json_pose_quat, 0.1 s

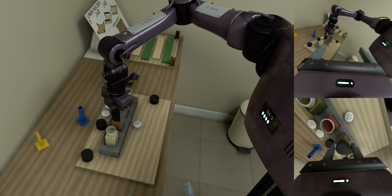R 449 -361 130, 0 0 -100, -63 78 0, 53. L 396 68 370, -18 -97 -16, -89 9 44, 110. Camera 473 238 805, -16 -70 -70, -99 16 7
{"right": {"position": [0.449, -0.361, 0.130], "rotation": [0.001, 0.334, -0.942, -0.001], "gripper": 0.053}, "left": {"position": [0.396, 0.068, 0.370], "rotation": [0.578, 0.609, -0.459, 0.291], "gripper": 0.110}}

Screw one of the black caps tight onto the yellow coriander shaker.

{"right": {"position": [0.449, -0.362, 0.130], "rotation": [0.001, 0.549, -0.836, -0.001]}}
